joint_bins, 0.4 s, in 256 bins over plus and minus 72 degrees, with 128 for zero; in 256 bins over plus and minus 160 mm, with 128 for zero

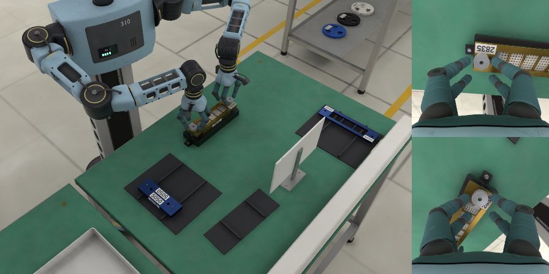R joints 73 -8 -83 76 -109 95 38, 397 130 73, 0 0 -100, -72 -69 0, 33, tips 19 -24 131, 19 25 131, -19 25 131, -19 -24 131. L joints 71 85 -82 132 -99 83 -23, 348 304 74, 0 0 -100, 32 -95 0, 33, tips 19 25 131, 19 -24 131, -19 -24 131, -19 24 131. Torso joints 681. Base. Camera 1260 -401 1108, -56 38 -74, 56 83 0

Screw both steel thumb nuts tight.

133 134 123 136 135 124 48 75 128 128 128 128 128 128 128 128 128 128 128 128 139 123 118 124 129 128 214 76 128 128 128 128 128 128 128 128 128 128 128 128 128 128 128 128
